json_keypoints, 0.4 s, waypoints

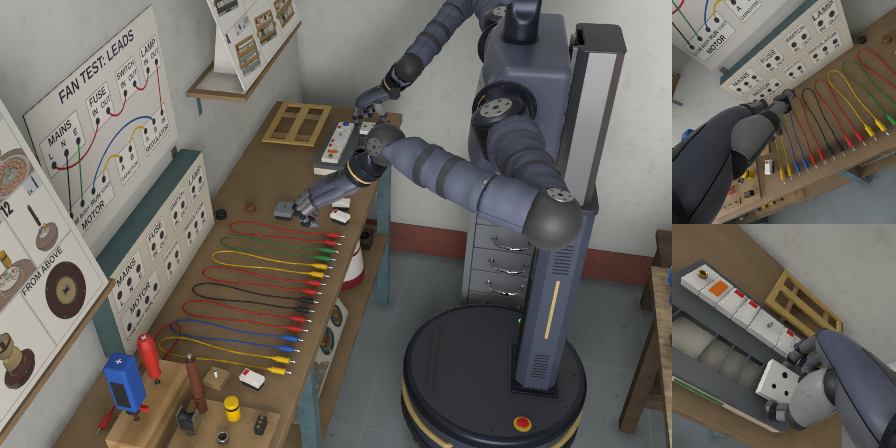R 419 -317 854, 3 -2 -100, 100 -7 3, 26, tips 14 18 124, 15 73 125, 7 45 63, -10 43 56, -22 42 51. L 380 389 1069, 0 0 -100, -100 0 0, 0, tips 64 -96 80, 23 -80 105, 5 -84 111, -13 -78 106, -31 -69 91. Base. Camera 137 1464 1947, 17 -76 -63, -98 -19 -3
{"right": {"points": [415.3, -314.6, 974.0, 395.7, -315.5, 853.5, 441.3, -318.5, 854.7], "thumb": [14.4, 18.3, 124.0], "index": [14.6, 73.1, 125.4], "middle": [6.6, 45.1, 63.0], "ring": [-10.1, 42.5, 55.7], "little": [-22.0, 42.1, 51.0]}, "left": {"points": [379.8, 389.4, 1189.3, 369.8, 389.4, 1069.3, 389.8, 389.4, 1069.3], "thumb": [64.3, -96.0, 80.0], "index": [23.0, -80.3, 104.8], "middle": [4.7, -84.2, 111.0], "ring": [-13.4, -78.4, 106.1], "little": [-31.4, -68.8, 91.2]}, "base": [0.0, 0.0, 0.000]}

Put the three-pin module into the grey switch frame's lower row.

{"right": {"points": [417.4, -317.7, 971.0, 394.7, -315.7, 850.7, 443.5, -318.9, 851.3], "thumb": [14.5, 15.6, 124.2], "index": [14.6, 76.1, 125.4], "middle": [6.6, 44.4, 62.9], "ring": [-10.6, 42.1, 56.2], "little": [-21.3, 41.3, 51.7]}, "left": {"points": [380.2, 389.8, 1188.7, 370.2, 389.8, 1068.7, 390.2, 389.9, 1068.7], "thumb": [64.8, -95.8, 79.3], "index": [22.9, -81.0, 105.3], "middle": [4.7, -84.1, 111.0], "ring": [-13.4, -78.3, 106.0]}, "base": [-0.2, 0.0, 0.000]}
